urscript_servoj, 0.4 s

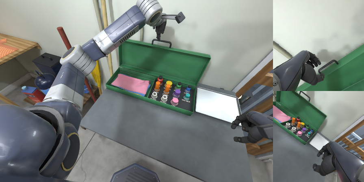R joints 78 67 -59 136 71 -97 40, 361 -235 203, -1 10 -100, 100 8 0, 16, tips 15 25 124, 15 69 125, 6 44 74, -10 40 66, -21 39 60. L joints 25 90 -61 71 42 -71 40, 708 140 329, 36 0 -93, -93 1 -36, 31, tips 15 -24 124, 21 -69 125, 4 -70 125, -12 -71 122, -27 -73 109. Torso joints 612. Base. Head 22 50. Camera 105 28 589, 59 24 -77, 38 -93 0
servoj([1.3618, 1.1616, -1.0213, 2.3659, 1.2427, -1.6986, 0.7007]) # right
rq_move(213) # right
set_thumb([0.015, 0.025, 0.124]) # right
set_index([0.015, 0.069, 0.125]) # right
set_middle([0.006, 0.044, 0.074]) # right
set_ring([-0.010, 0.040, 0.066]) # right
set_little([-0.021, 0.039, 0.060]) # right
servoj([0.4403, 1.5702, -1.0731, 1.2401, 0.7338, -1.2443, 0.6993]) # left
rq_move(173) # left
set_thumb([0.015, -0.024, 0.124]) # left
set_index([0.021, -0.069, 0.125]) # left
set_middle([0.004, -0.070, 0.125]) # left
set_ring([-0.012, -0.071, 0.122]) # left
set_little([-0.027, -0.073, 0.109]) # left
set_torso([0.612])
set_base([0.000, 0.000, 0.0000])
set_head([0.3855, 0.8723])

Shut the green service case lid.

servoj([1.3621, 1.1617, -1.0202, 2.3659, 1.2436, -1.6988, 0.7007]) # right
set_thumb([0.015, 0.026, 0.124]) # right
set_index([0.015, 0.068, 0.125]) # right
set_ring([-0.010, 0.041, 0.066]) # right
set_little([-0.021, 0.039, 0.059]) # right
servoj([0.3397, 1.5986, -1.0698, 1.0469, 0.7705, -1.2187, 0.6265]) # left
rq_move(170) # left
set_thumb([0.015, -0.023, 0.125]) # left
set_index([0.021, -0.070, 0.125]) # left
set_middle([0.004, -0.070, 0.126]) # left
set_little([-0.027, -0.074, 0.110]) # left
set_base([0.000, 0.000, -0.0001])
